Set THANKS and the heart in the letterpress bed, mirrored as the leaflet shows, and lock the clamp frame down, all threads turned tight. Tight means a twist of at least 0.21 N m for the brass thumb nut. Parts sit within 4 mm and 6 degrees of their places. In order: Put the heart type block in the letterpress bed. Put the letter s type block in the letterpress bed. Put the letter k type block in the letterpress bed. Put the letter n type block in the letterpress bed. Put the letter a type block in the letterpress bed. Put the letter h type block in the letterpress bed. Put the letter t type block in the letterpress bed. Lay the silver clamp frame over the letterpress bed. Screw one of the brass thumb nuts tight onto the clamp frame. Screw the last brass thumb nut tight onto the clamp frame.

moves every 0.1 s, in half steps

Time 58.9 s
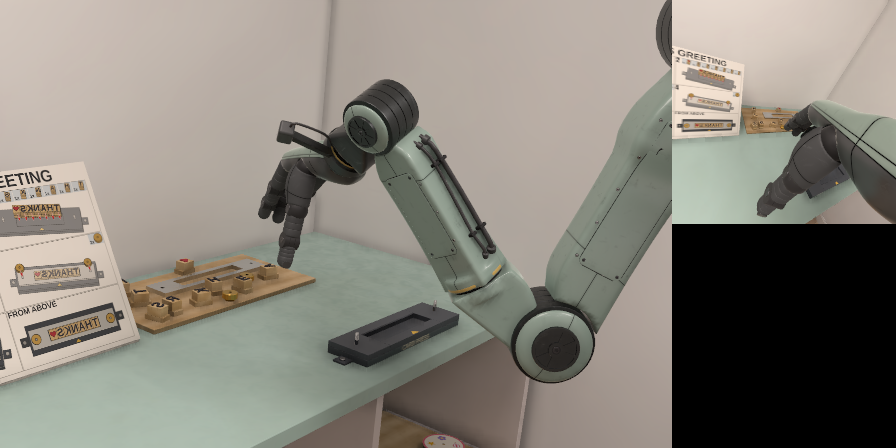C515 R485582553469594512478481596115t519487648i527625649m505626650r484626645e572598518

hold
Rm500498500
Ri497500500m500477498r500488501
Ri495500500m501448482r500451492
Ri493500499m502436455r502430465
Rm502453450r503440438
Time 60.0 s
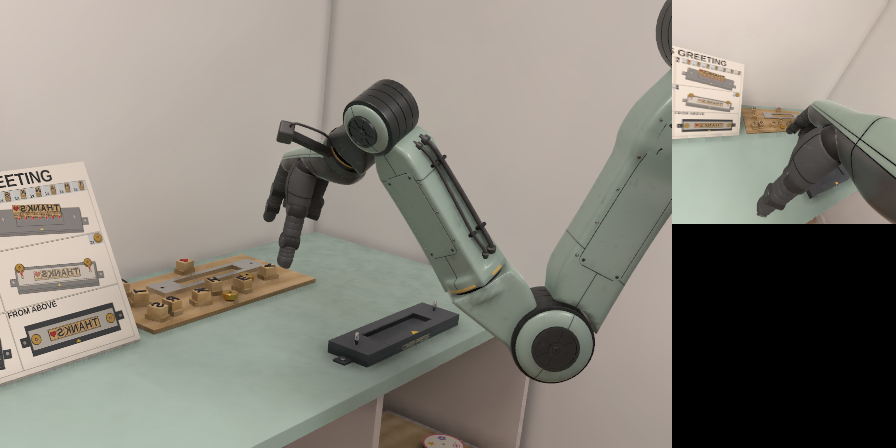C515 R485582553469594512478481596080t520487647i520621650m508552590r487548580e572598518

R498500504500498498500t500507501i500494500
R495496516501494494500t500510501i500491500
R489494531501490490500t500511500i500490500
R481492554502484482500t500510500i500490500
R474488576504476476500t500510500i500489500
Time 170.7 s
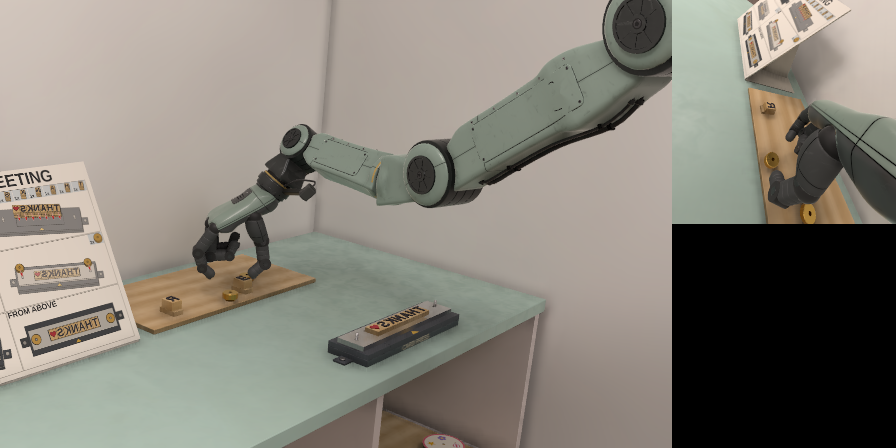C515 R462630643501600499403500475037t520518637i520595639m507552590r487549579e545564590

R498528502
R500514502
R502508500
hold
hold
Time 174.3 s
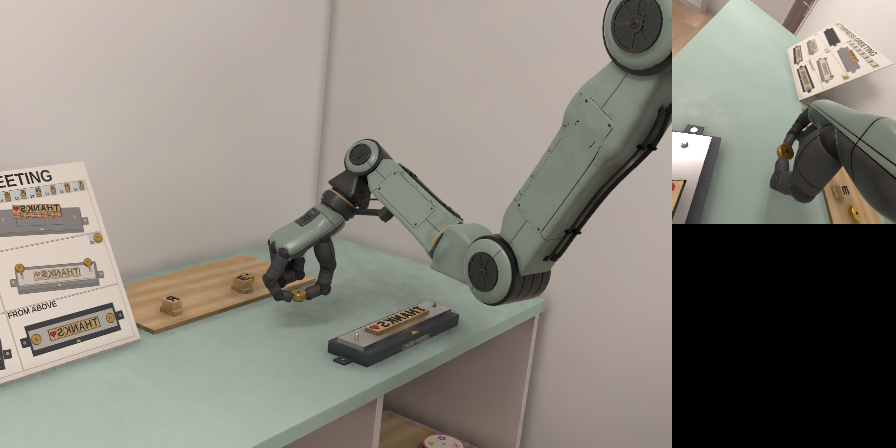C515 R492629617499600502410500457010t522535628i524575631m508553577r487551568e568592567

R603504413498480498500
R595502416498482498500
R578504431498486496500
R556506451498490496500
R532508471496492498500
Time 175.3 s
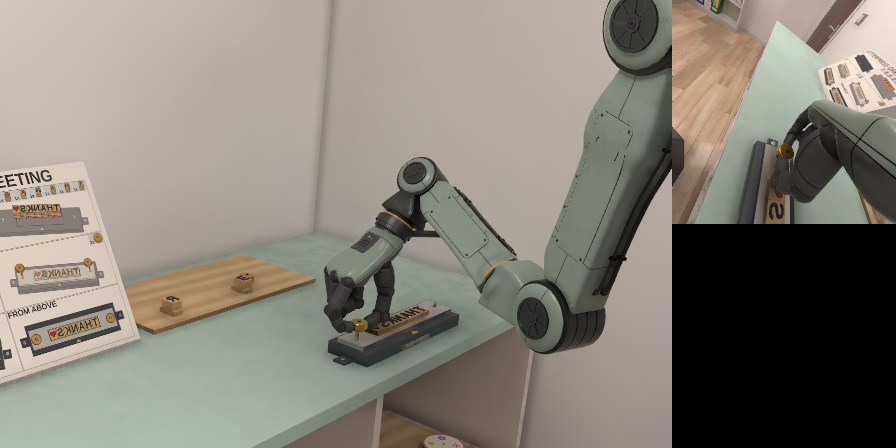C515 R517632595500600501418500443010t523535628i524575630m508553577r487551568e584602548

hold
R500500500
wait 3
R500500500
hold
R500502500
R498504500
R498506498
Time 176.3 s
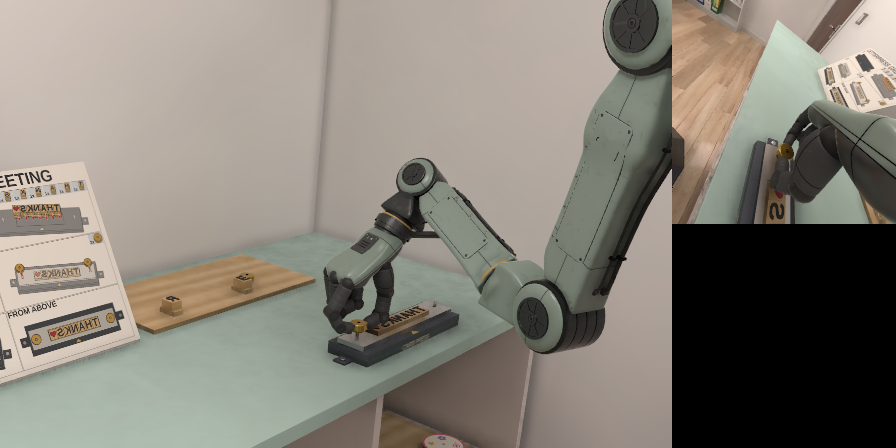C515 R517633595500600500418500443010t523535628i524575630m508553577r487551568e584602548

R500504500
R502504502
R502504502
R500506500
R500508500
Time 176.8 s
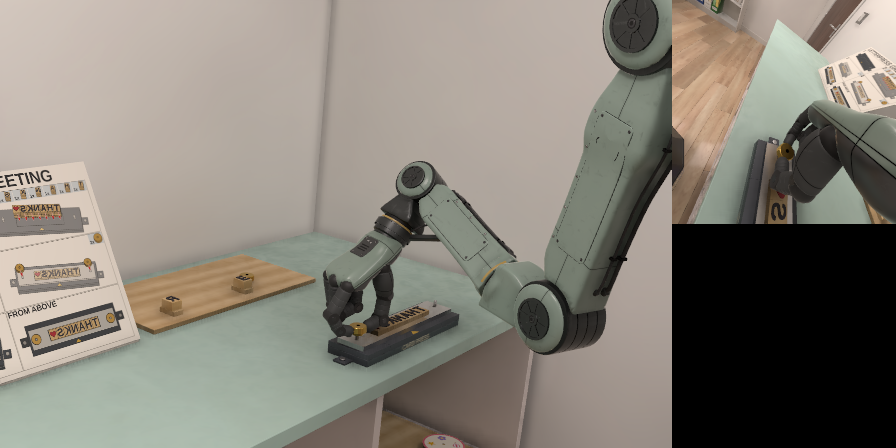C515 R517634595500600500417500444010t523535628i524575630m508553577r487551568e584602548

R500506500498502502500
R502502500498520502500
R502500500500540500500
R502502500502562500500
R504500502500580500500
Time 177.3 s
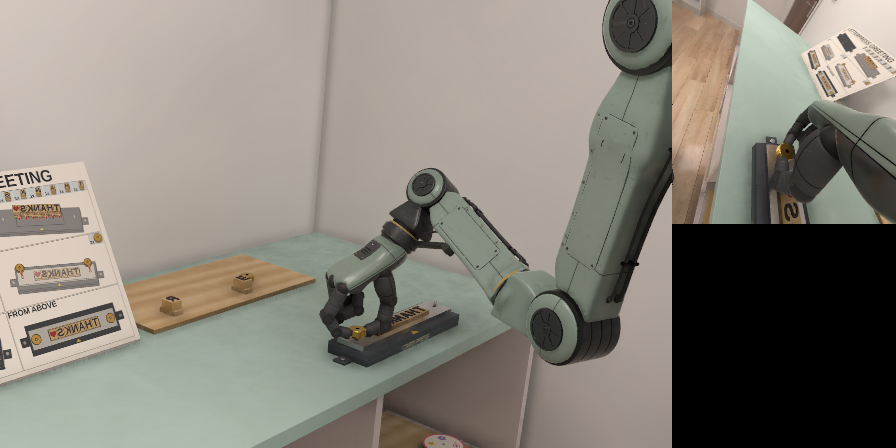C515 R517635595500600500405500470010t523535629i524575630m508553577r487551568e589603540

R504500500500578500500
R502500500502560500500
R502500500502536502500
R502500500502516502500
hold
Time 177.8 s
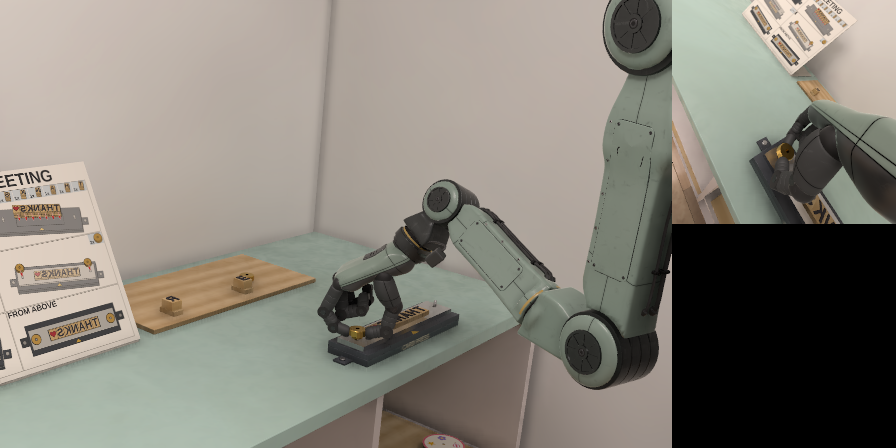C515 R518635596499600500401499517010t522535629i524575630m508553577r487551568e596604529

hold
R500500500500498500500t500506498i501491497r500501499
R500498500t500502499i500497499r500501500
Rt500499500i500501500r500499500
Rr500499501
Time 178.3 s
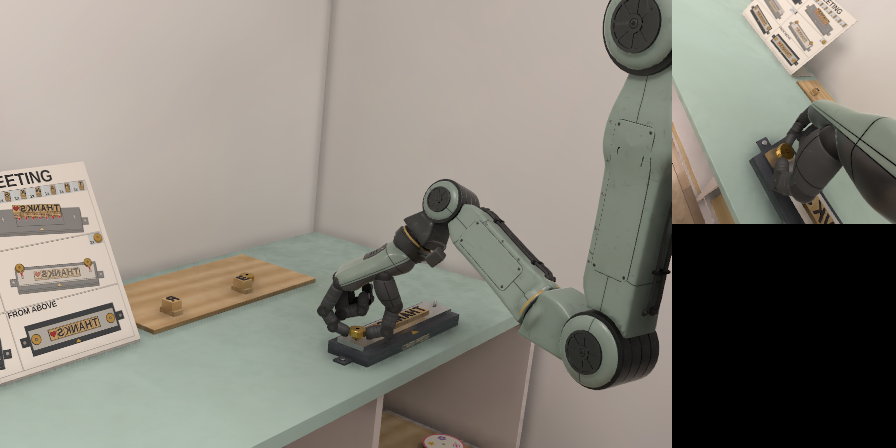C515 R518635595499600500401499516012t522534629i523577631m508553577r487551568e596604529

R502502500t500499499
R504502500t500499499i500500499
R514502495t501496501i500503500
R524502494t500493500i499508499m500499504r500499503
R524502504t500495500i499507499m500500507r500499506
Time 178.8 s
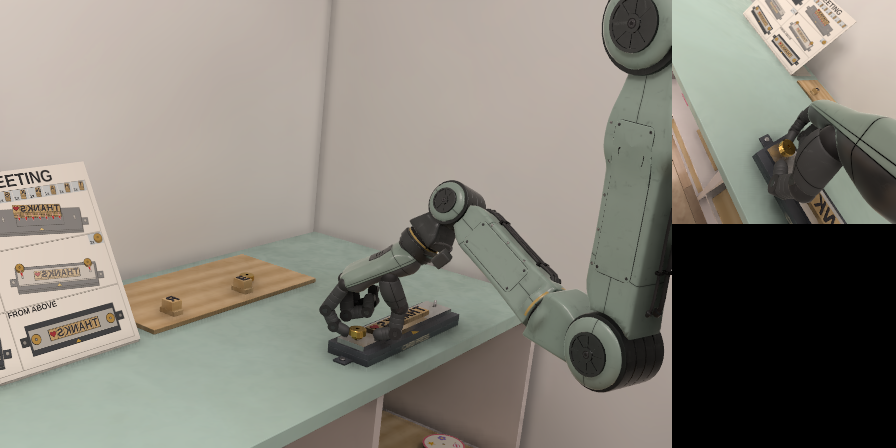C515 R521635595499600500401499516022t522528629i522587631m508553579r487550570e597604527

R523502516m500500507r500499507
R528502520m500500507r500499507
R535500511i500495499m500500506r500499505
R540498497i501493499m500500505
R539496483i501492498r500500502
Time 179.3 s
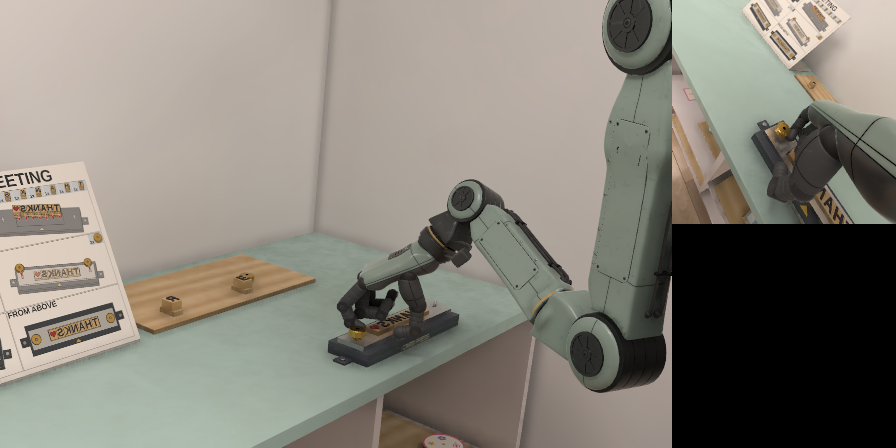C515 R529635598499600500401499517024t522527628i522589631m508553589r487549579e597604526

R531492467i501492498r500500501
R520494452i501493498
R496502450i500496500
R472510458
R456512482i500500501
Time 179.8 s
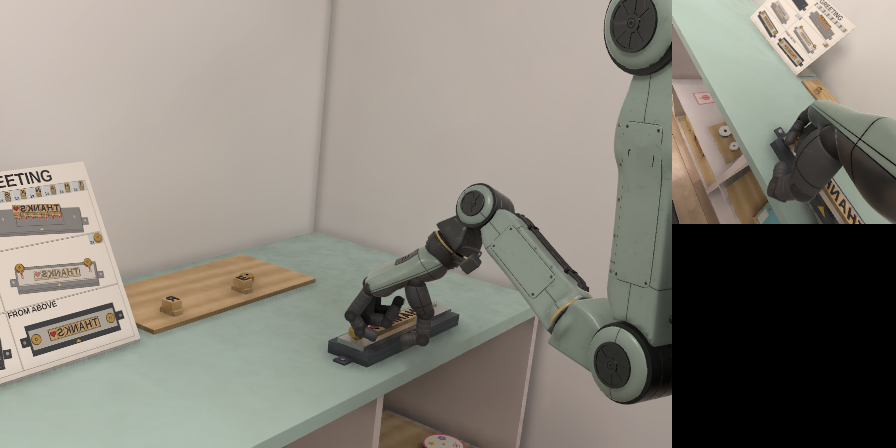C515 R528634588499600500401499516020t522528628i523581629m508553589r487549580e602604518

R451510510i499502501
R460504529i499503501
R479500538i499503501
R500498542500502500500i499504501
R518500541
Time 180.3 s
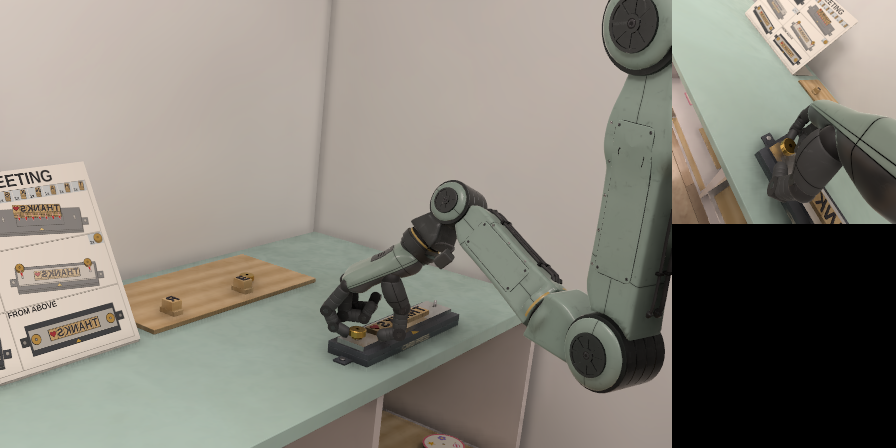C515 R521635595500600500401500516024t522528628i522590631m508553589r487549580e597604527

R528502526
R535500509i500495499
R540498495i501494499
R541496482i501493499
R533492467i501493498
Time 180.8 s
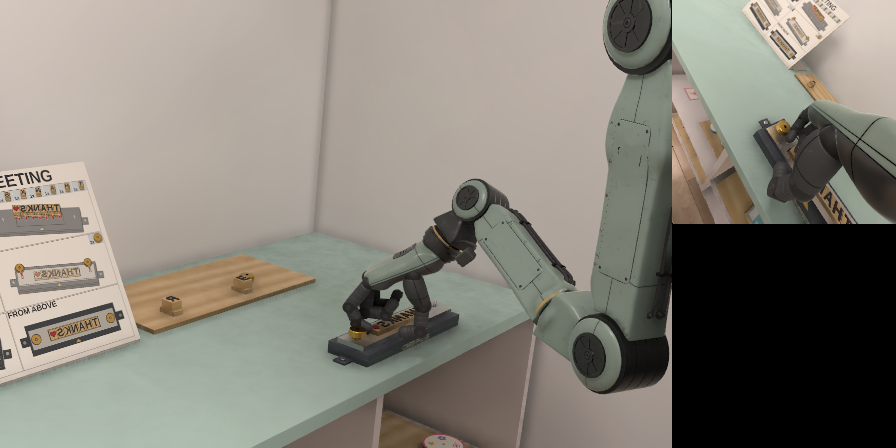C515 R530634597499600500402499518023t522527628i522586631m508553589r487549580e598604525

R522494452i501494498
R498502450
R472510458i500498500
R456512482i500500501
R452512506i499502502
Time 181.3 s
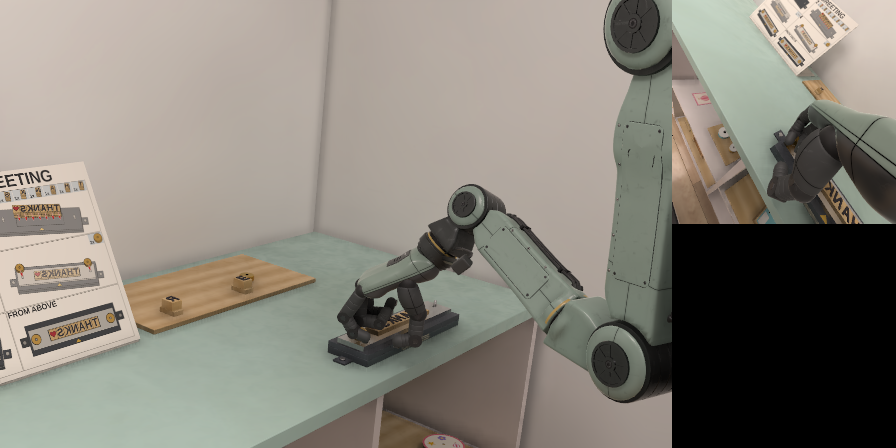C515 R525635588500600500401500517020t522528628i523581630m508553589r487549580e602604519

R462504529i499503501
R479500540i499503501
R500498542i499504501
R517500539i499500500
R530500526
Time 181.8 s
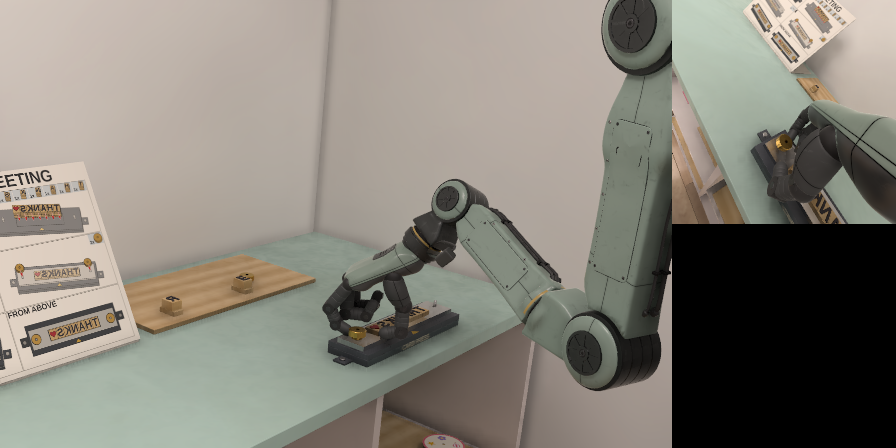C515 R523635598500600500401500516024t522528628i522590632m508553589r487549580e596604528

R537500509i500495498
R540498493i501494498
R541496482i501493498
R533492467i501493498
R520494452i501494498
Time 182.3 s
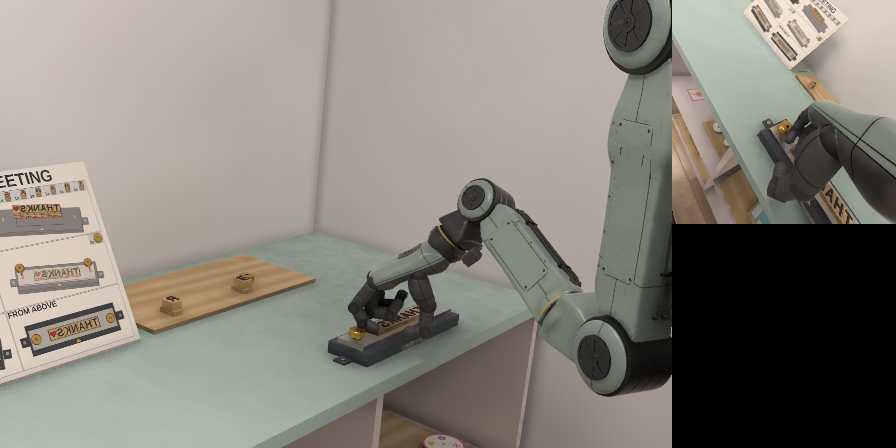C515 R532634595499600500402499517021t522527628i523583630m508553589r487549580e599604523

R496502448
R474508458i500499500
R458512482
R453510508i499502501
R462504529i499503501
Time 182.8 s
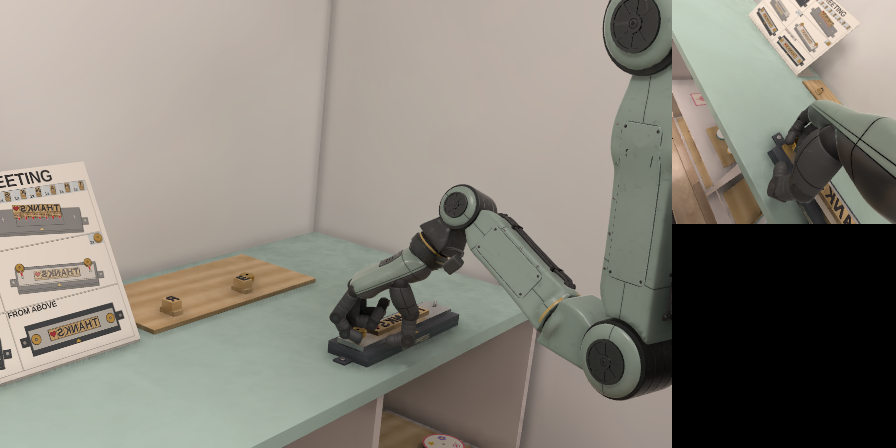C515 R524635589500600500401500517020t522528628i523582629m508553589r487549580e601604521

R479500540i499503501
R500498542i499504501
R517500539i499500500
R530500526
R537500509i500495499
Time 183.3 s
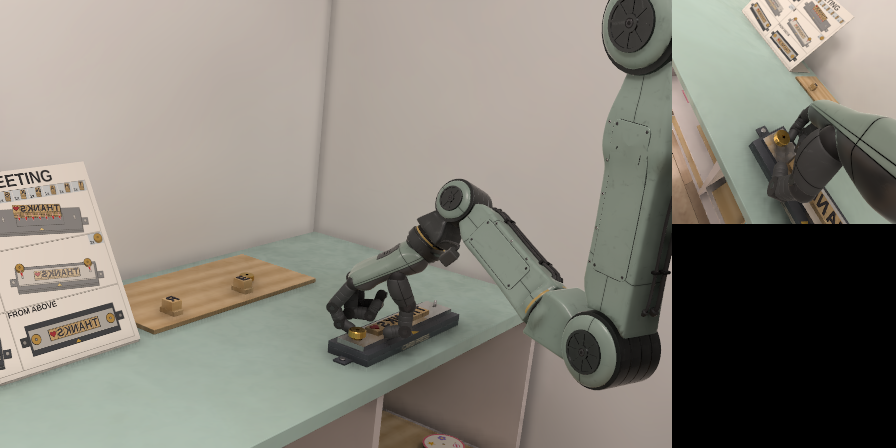C515 R524635599500600500401500516024t522528628i522590631m508553589r487549580e596604528

R540498495i501494499
R541494482i501493498
R533492467i501493498
R522494454
R498502450i500498500
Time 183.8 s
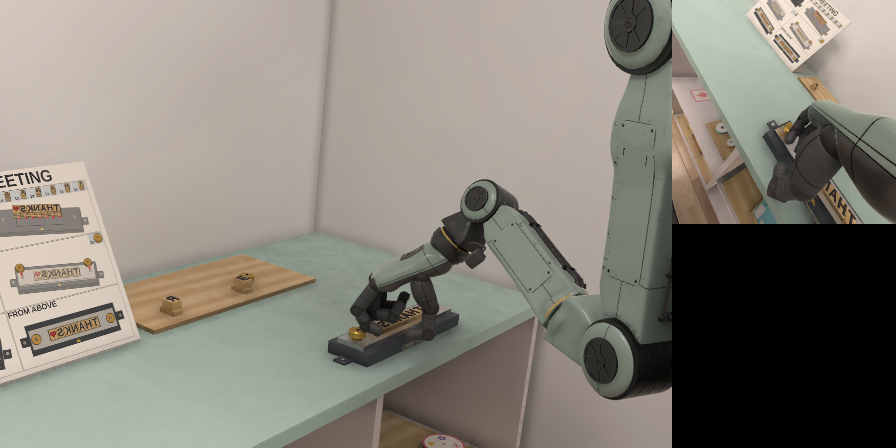C515 R532633592499600500401499517021t522527628i523582629m508553589r487549580e600604521

R474508458
R458510482i500500501
R451510508i499502501
R462504529i499503501
R481500540
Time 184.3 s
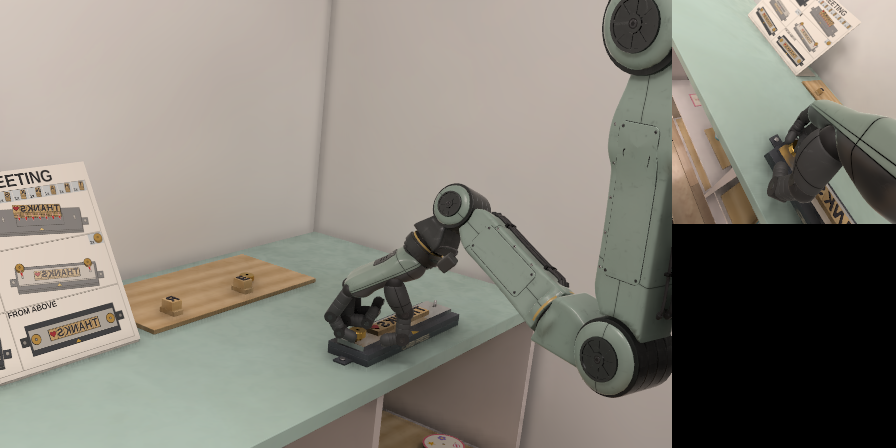C515 R521635591500600500401500516022t522528628i523584630m508553589r487549580e599604524

R500498542i499503500
R517500539
R530500526
R537500509i501495499
R540496495i501494499
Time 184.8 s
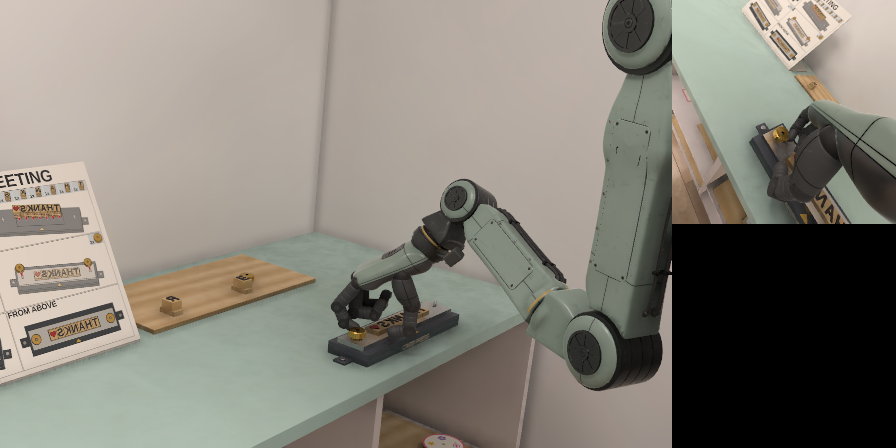C515 R526635599500600500401500517025t522527628i522590631m508553589r487549580e597604527

R541494482i501492498
R535492467
R524494456i501495498
R512498471i500498500
R505500490i500500501
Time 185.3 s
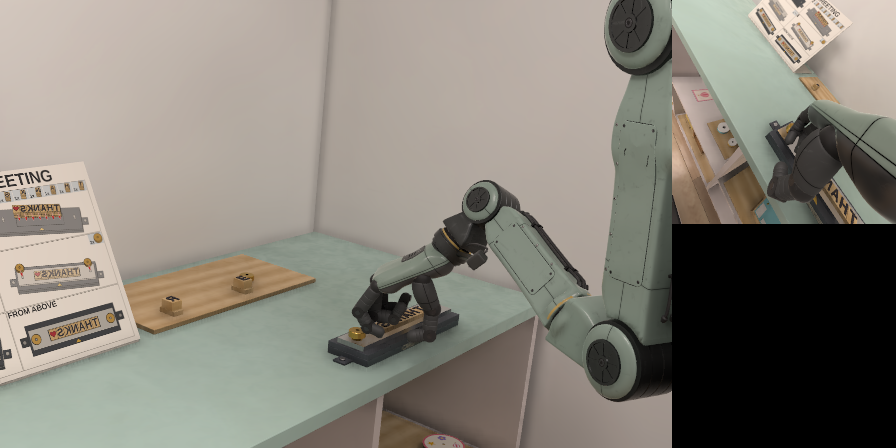C515 R533633592500600500401500517020t522528628i523582629m508553589r487549580e601604520

R502500500i499503501
hold
R498500496
R484504481i500502500
R469508471
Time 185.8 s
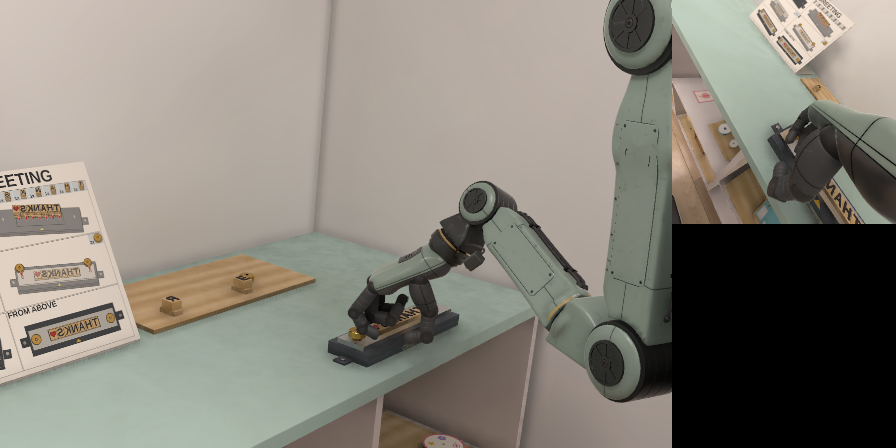C515 R530634589500600500401500517022t522528628i523584630m508553589r487549580e601604519

R456510484i500501501
R453510508
R462504529
R479500540
R500498542i499500500
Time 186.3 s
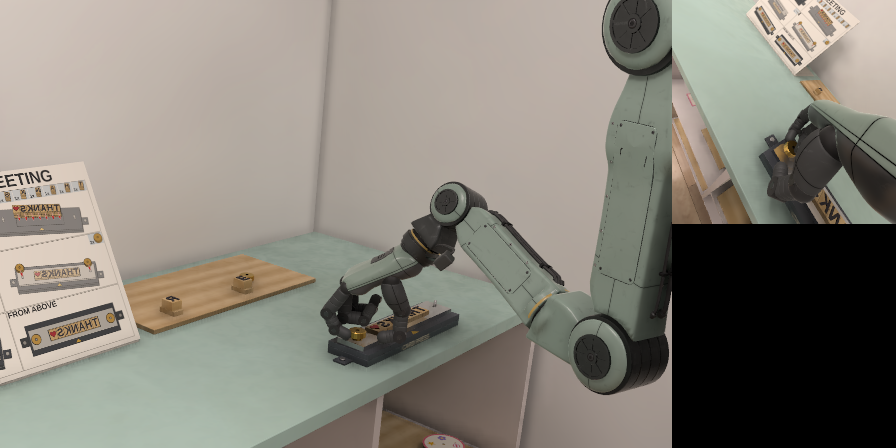C515 R521635594500600500401500516024t522528628i523588631m508553589r487549580e598604525

R517500537
R528500524
R535500509i500493498
R540496495
R543494482i501491497
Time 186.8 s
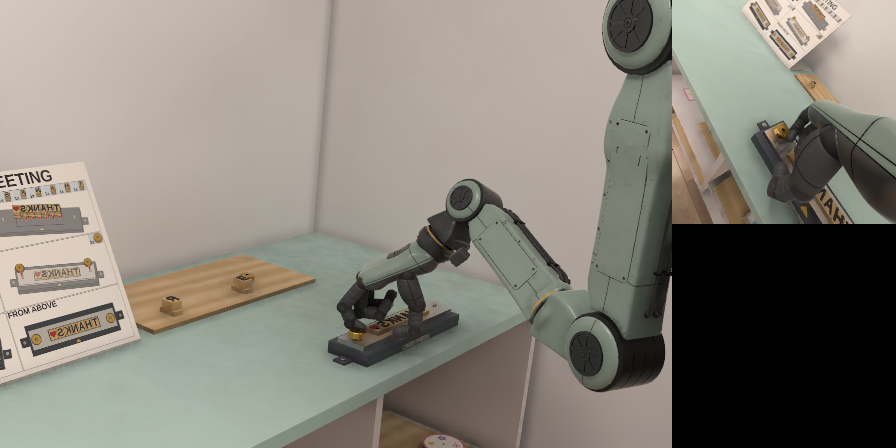C515 R529635598500600500402500517023t522527628i522587631m508553589r487549580e597604526

R535492467
R520494456i500495498
R496502454i500498500
R473508462i499502501
R456508484i499504501
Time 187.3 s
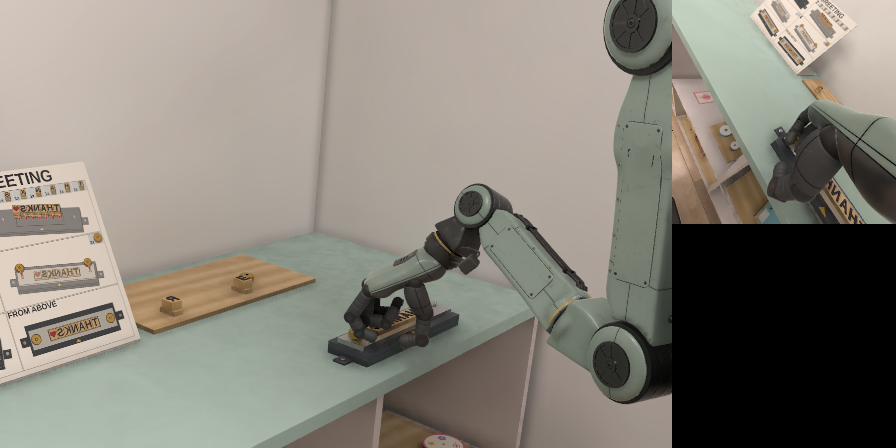C515 R528635588500600500401500517020t522528628i523582629m508553589r487549580e602604518

R453506510i499504501
R464502529
R479500540i500501501
R500500542
R517500539i499499500
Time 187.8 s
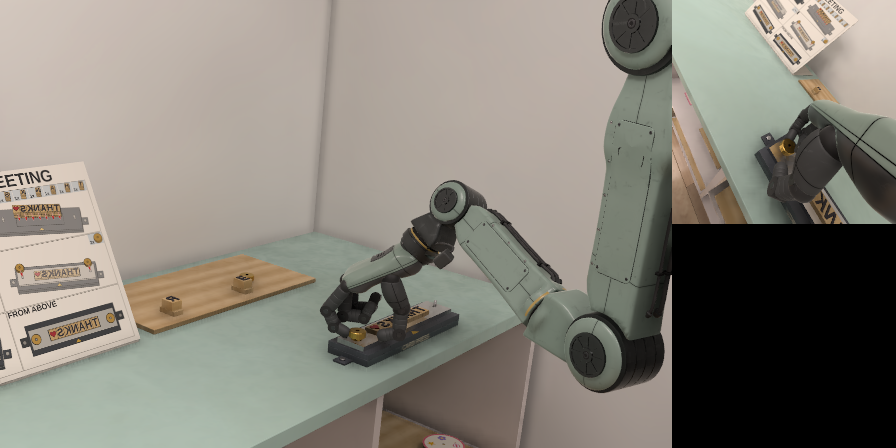C515 R521635595500600500401500516024t522528628i522590631m508553589r487549580e597604527

R528500526
R537500511i500494498
R542498494i501493498
R541496482i501492498
R533492467i501492498
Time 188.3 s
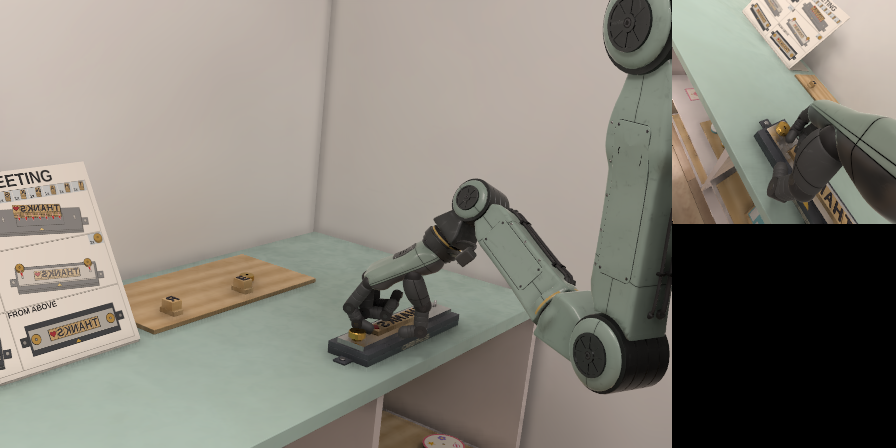C515 R530634597499600500402499517022t522527628i523584630m508553589r487549580e598604525

R522494456
R496502454
R472506460i499502501
R458508483i499504501
R453506510
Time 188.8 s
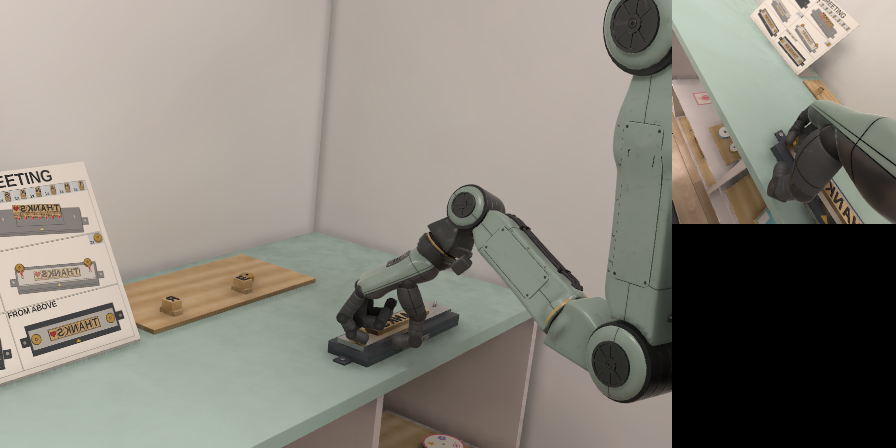C515 R525635588500600500401500516021t522528628i523584630m508553589r487549580e602604519

R463504531
R479500540
R500498542
R517500537
R530500524
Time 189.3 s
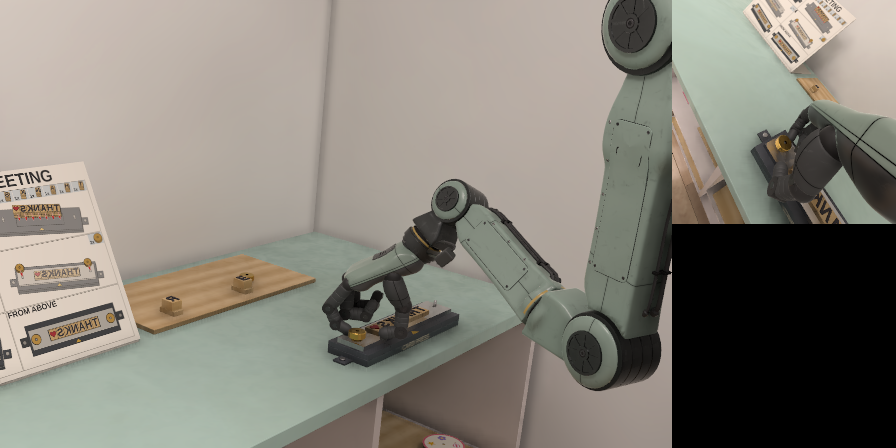C515 R522635597500600500401500516024t522528628i522590631m508553589r487549580e596604528

R537500509i501495499
R542498494i501493498
R543496484i501491498
R535494467i501491498
R522494454
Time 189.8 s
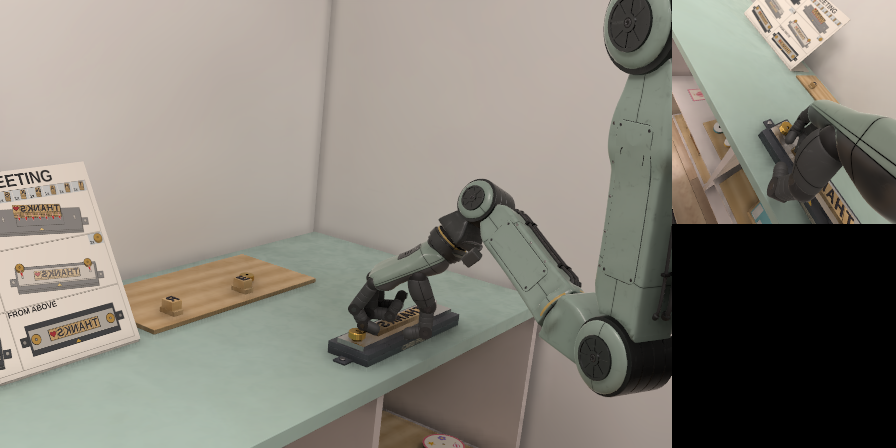C515 R532634594499600500401499517021t522527628i523582630m508553589r487549580e599604523

R496500452
R473506462i500502500
R457508486i499503500
R453506510i499503501
R464504529i500502501
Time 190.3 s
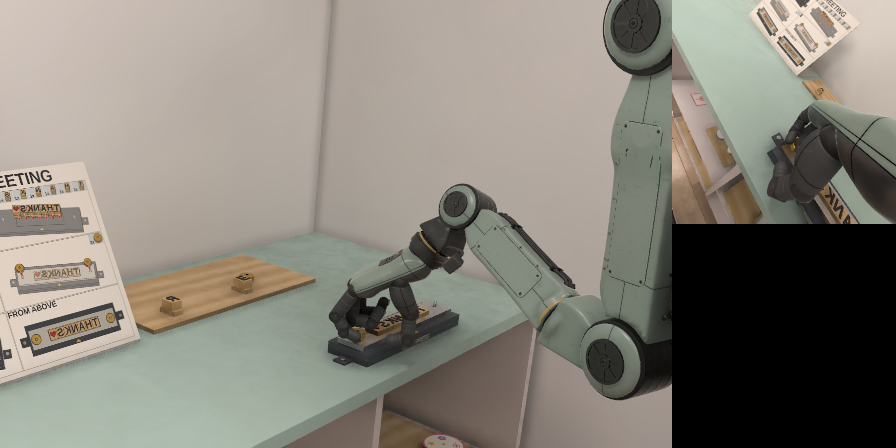C515 R523635590500600500401500516021t522528628i523583630m508553589r487549580e601604522

R481502540
R498498544
R512496549i498507502
R525496552i496508502
R535498553i494507502
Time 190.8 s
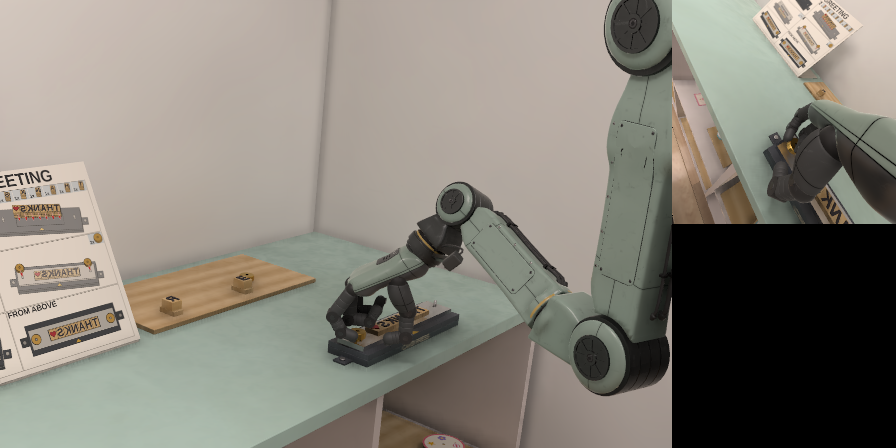C515 R524635591500600499401500512023t522528628i528587630m508553589r487549580e598604525

R542496549i492504502
R548496540
R542494524i490493500
R531494507i490485498
R503502488i492490498
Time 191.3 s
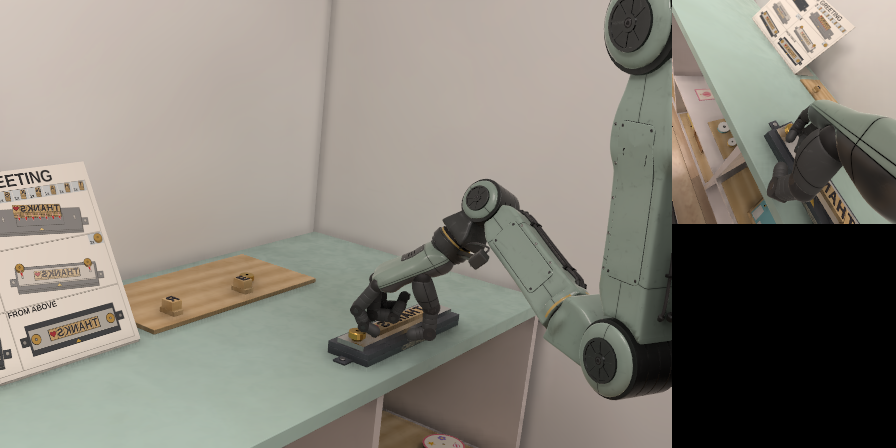C515 R532634593499600501401499514023t522527628i522586632m508553589r487549580e600604521

R471508462i499496498
R454508474i499500499
R450510500i499502500
R462504529i500501500
R482500544
